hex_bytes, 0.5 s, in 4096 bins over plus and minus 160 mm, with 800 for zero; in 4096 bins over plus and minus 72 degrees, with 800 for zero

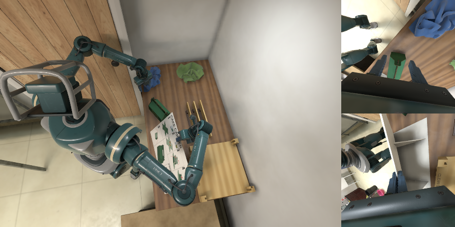R 82 925 257, -50 86 -4, 84 50 22, 3. L -135 980 633, 3 100 -5, 77 1 63, 60. Base. Camera 1179, 4 91 41, 100 -4 0

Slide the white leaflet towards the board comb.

8968098188007FA8009C580080080080080080073A800800800
